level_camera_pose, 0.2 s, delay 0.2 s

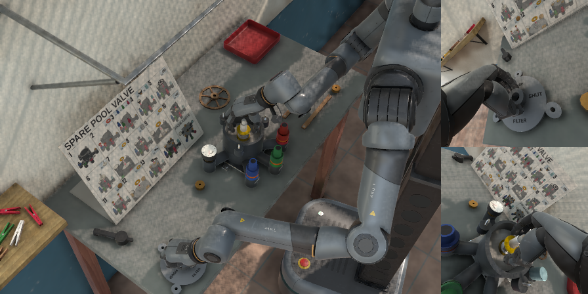R 76 1295 1027, 1 100 0, -98 1 20, 48, tips 16 14 124, 26 79 125, 6 79 125, -13 40 66. L -98 1383 632, 0 100 1, 96 0 -29, 33, tips 17 -20 123, 26 -71 125, 6 -69 125, -13 -40 64. Camera 1407, 0 80 59, 100 0 0
R519824507501600500402501520048t500500500i500500500m500500500r500500500 L476846408500600501596500471033t500500500i500500500m500500500r500500500

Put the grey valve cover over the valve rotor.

R520815507501600500402501521049i500501500m500501500r500500499 L476843409500600501596500471018t502483496i499511498m500508497r500500495
